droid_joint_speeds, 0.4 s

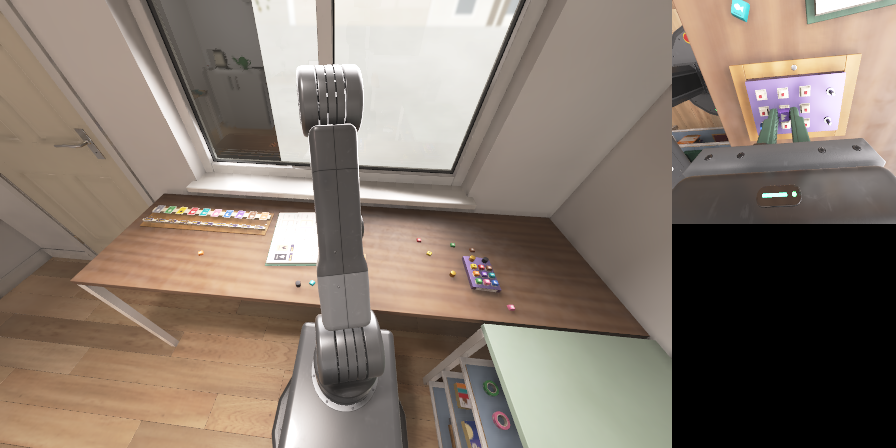R joints -13 42 119 0 19 -77, 384 9 45, -1 0 -100, 100 0 -1, 17. Torso joints 434. Base. Camera -87 8 739, 71 7 -70, 10 -100 0

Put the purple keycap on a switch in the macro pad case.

[0.00, 0.07, -0.01, 0.00, -0.06, 0.00, 1.00, 0.000, 0.000, 0.000, 0.000]
